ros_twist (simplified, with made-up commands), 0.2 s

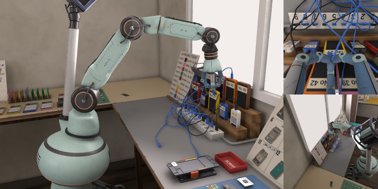R 532 -178 174, 10 -1 -99, 57 82 5, 0, tips 0 -9 132, 8 6 133, -6 3 131. Base. Camera -208 -1157 515, 34 89 -29, 93 -37 -4

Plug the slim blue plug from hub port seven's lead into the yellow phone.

twist: {linear: {x: 0.044, y: -0.004, z: 0.007}, angular: {x: -0.06, y: -0.59, z: 0.00}}
gripper: {position: 0.000}
thumb: {thumb_x: 0.000, thumb_y: 0.005, thumb_z: -0.002}
index: {index_x: 0.000, index_y: 0.000, index_z: 0.000}
middle: {middle_x: 0.000, middle_y: 0.000, middle_z: 0.000}
cmd_vel: {linear: {x: 0.000, y: 0.000}, angular: {z: 0.00}}
